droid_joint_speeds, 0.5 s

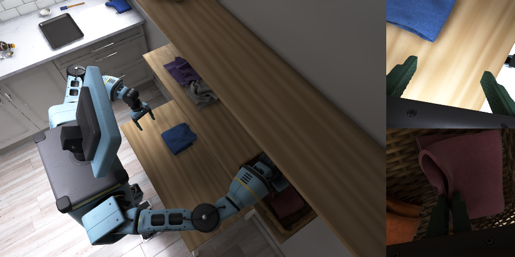R joints 110 38 -91 49 70 -99 12, 600 -484 1194, 11 -38 -92, -10 -92 37, 7. L joints 74 76 -87 128 83 -57 -25, 325 263 954, 10 -39 -92, -97 -26 0, 90. Torso joints 517. Base. Camera 158 -553 2236, 26 43 -87, 85 -53 -1

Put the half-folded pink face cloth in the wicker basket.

[-0.01, 0.00, 0.01, 0.00, 0.00, 0.00, 0.01, 0.57, 0.00, 0.00, 0.00, 0.00, 0.00, 0.00, 0.00, 0.18, 0.000, 0.000, 0.000, 0.000]
